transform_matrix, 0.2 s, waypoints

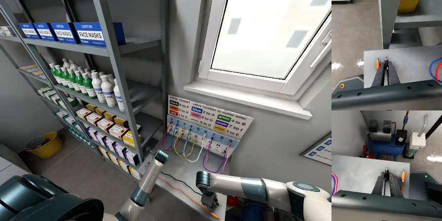R 414 -171 838, 4 -43 -90, -99 13 -11, 19. L 476 289 838, 14 41 -90, 99 -10 11, 14. Base. Camera 134 32 1672, 73 29 -61, 37 -93 0
right matrix: -0.163 -0.986 0.044 0.414 -0.893 0.129 -0.432 -0.171 0.420 -0.110 -0.901 0.838; gripper: 0.019
left matrix: 0.047 0.989 0.140 0.476 0.908 -0.101 0.407 0.289 0.417 0.108 -0.903 0.838; gripper: 0.014
base: 0.000 0.000 0.000

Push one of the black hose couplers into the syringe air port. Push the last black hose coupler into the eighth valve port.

right matrix: -0.164 -0.985 0.046 0.414 -0.895 0.129 -0.427 -0.171 0.414 -0.111 -0.903 0.837; gripper: 0.000
left matrix: 0.048 0.989 0.141 0.476 0.908 -0.102 0.406 0.289 0.416 0.109 -0.903 0.836; gripper: 0.000
